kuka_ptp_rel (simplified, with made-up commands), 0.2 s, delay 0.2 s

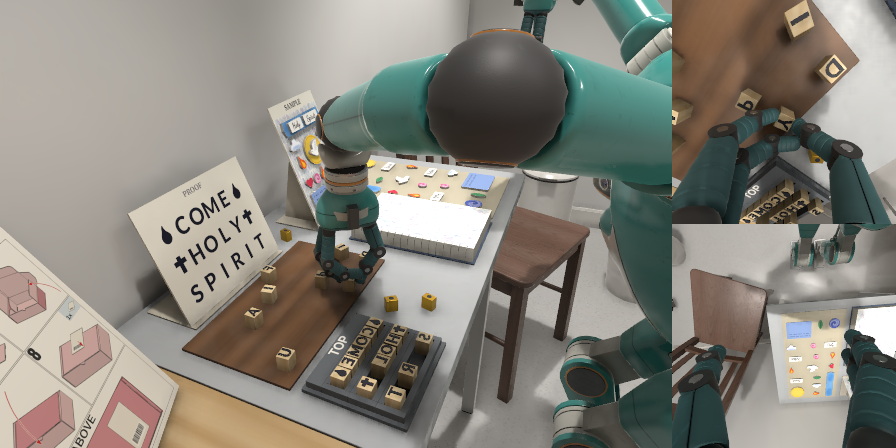R joints 154 90 -77 127 134 -104 -14, 328 -216 1043, 0 0 -100, 0 100 0, 126, tips 0 -75 146, 12 74 147, -12 74 147. L joints 139 90 -115 114 -77 72 -94, 477 311 812, 0 1 -100, -77 -64 0, 0, tips 0 16 147, 12 -13 147, -12 10 130. Torso joints 330. Base. Camera 195 842 1223, 43 -77 -47, -88 -47 -4

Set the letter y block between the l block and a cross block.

L: PTP_REL {A1 0.52, A2 0.26, A3 0.44, A4 -0.02, A5 0.44, A6 0.89, A7 -0.13}
L: GRIP(0.0)
